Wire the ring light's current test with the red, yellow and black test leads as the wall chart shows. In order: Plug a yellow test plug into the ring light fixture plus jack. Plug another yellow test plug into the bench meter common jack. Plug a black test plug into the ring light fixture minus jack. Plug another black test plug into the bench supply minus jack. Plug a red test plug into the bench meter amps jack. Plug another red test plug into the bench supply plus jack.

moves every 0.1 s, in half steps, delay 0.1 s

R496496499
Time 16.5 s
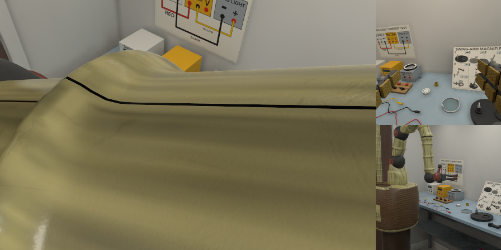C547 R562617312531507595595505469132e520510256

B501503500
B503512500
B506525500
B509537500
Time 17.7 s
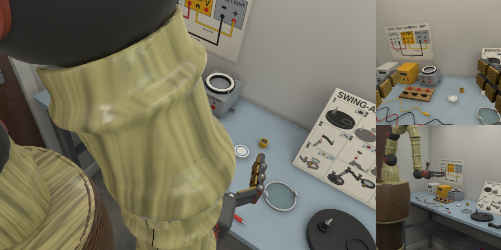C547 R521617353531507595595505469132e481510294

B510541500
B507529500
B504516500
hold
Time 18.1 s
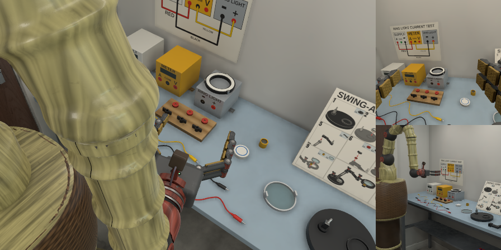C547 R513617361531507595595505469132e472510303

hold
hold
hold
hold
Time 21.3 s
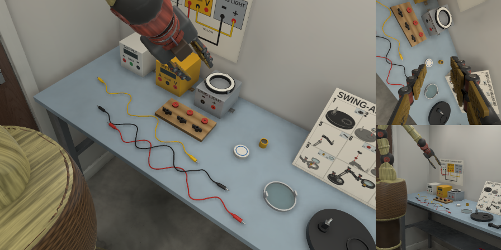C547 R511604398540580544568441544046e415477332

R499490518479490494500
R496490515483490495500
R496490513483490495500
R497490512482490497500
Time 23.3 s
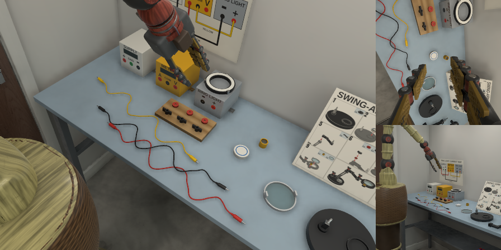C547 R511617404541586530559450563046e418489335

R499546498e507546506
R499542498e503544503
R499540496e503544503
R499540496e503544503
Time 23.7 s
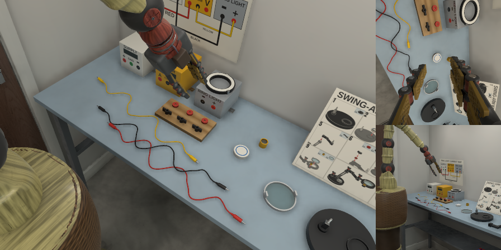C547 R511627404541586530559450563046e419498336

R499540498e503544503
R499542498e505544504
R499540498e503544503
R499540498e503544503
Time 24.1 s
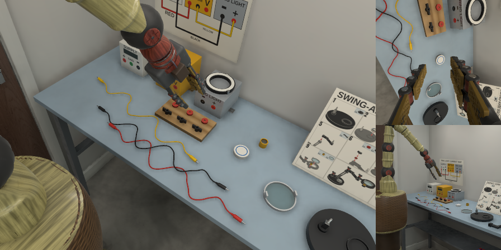C547 R511636404541586530559450563046e419508336

R501538498e503544503
R501538498e503544503
R499540498e503544503
R499540498e503544503
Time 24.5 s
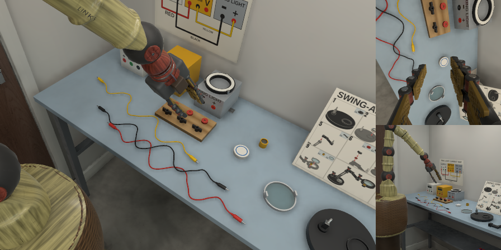C547 R511646404541586530559450563046e419517336

R499540498e503544503
R499542498e505544504
R499540498e503544503
R499538498e503544503
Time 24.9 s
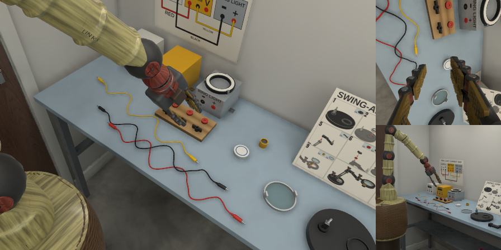C547 R511654404541586530559450563046e419526336

R501536498e501544502
R501540498e503544503
R499544498e505546504
R499544498e505546504
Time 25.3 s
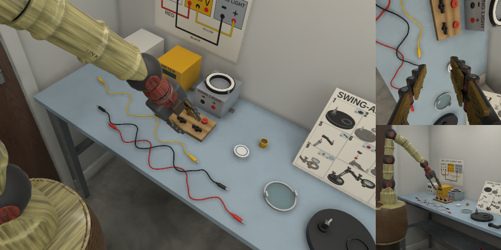C547 R511664404541586530559450563046e419535336

R499540498e501544502
R499538498e503544503
R499538498e503542503
R499540498e505542504
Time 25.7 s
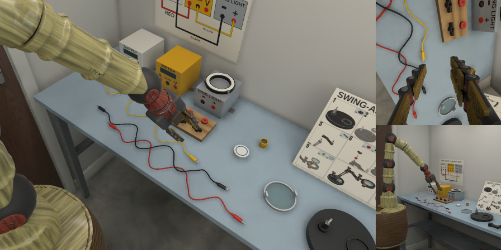C547 R511672404541586530559450563046e419544336

R501540498e505542504
R501538498e503544503
R499540498e503544503
R499540498e503544503
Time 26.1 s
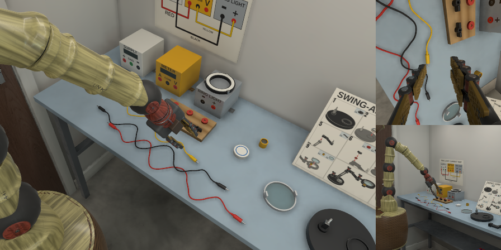C547 R511682404541586530559450563046e419553336

R499540498e503544503
R501538498e503544503
R499538498e503544503
R499536498e501542502
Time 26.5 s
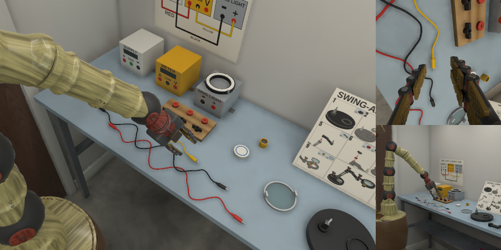C547 R511690404541586530559450563046e419562336

R499532498e498542499
R500524500e497540497
R500516500e498528499
R501508498e501514502
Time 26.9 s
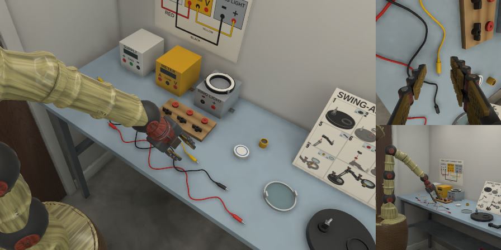C547 R511696404541586530559450563046e417570335

hold
R499500498
hold
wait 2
R507502504492500508476
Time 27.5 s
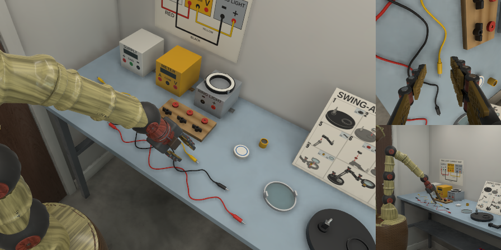C547 R511696404541586530559450563046e418570335

R516506509482500518500
R525514513476500525500
R526520511474502526500
R520524510474502526500
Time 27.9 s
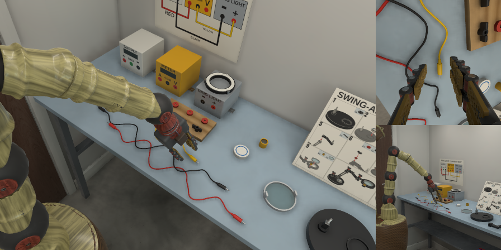C547 R515699406529594519565467569038e429572344

R516524509474500526500
R510522507476500525500
R509520505477500523500
R504514501485500515500
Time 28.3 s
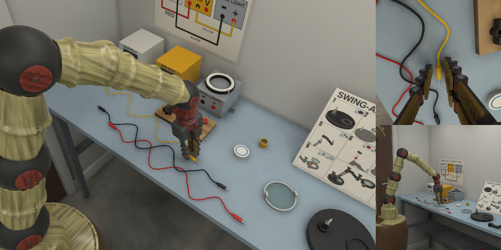C547 R519705408508600498569495572022e443577355

R502510501492500506478
R499502498498500501500
R497504497
hold
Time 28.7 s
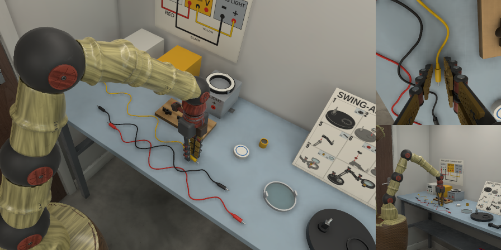C547 R519706408505600495569500572022e446579358

hold
hold
hold
hold
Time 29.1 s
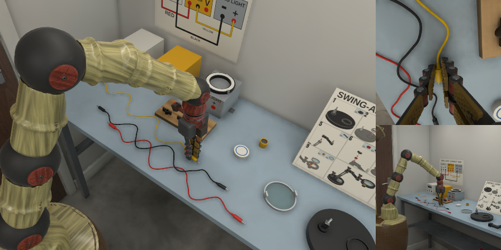C547 R519706408505600495569500572010e446579358

hold
R497496497
R497488497
R498472499503496497500
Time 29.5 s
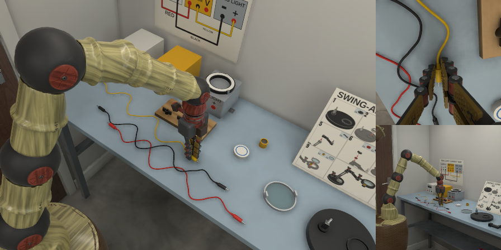C547 R519706408505600495569500572010e446579358

R497460503508492494500
R496454505512484487500
R498456508513476483500
R499454512514470479500
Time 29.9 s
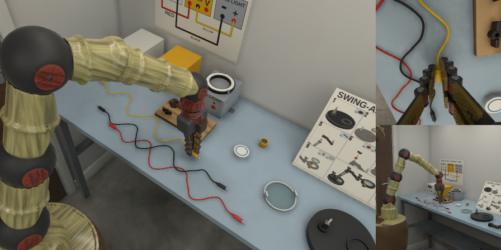C547 R519698409512599501563491578010e438575351

R498456516514468479500
R499458518512468479500
R498458522510468480500
R499460527508466479500
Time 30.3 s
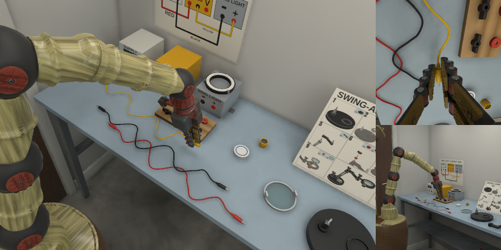C547 R519689413526595516538475589010e429572345

R500464529505466481500
R501468532502466480500
R503470534500466479500
R504474537499464481500
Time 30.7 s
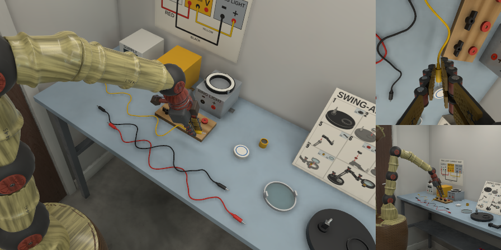C547 R519682420535590525510470595010e425571342

R508480538496464484500
R510488538492464485500
R511496541489464487500
R512502539488464490500
